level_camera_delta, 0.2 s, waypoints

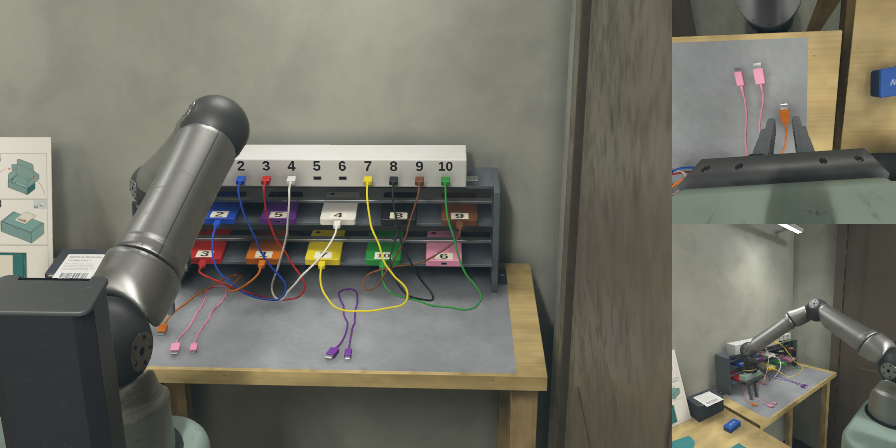R -340 930 1764, 0 99 -14, -100 0 3, 23. Camera 978, -1 40 91, 100 3 0

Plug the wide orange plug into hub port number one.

R500505500501500500500
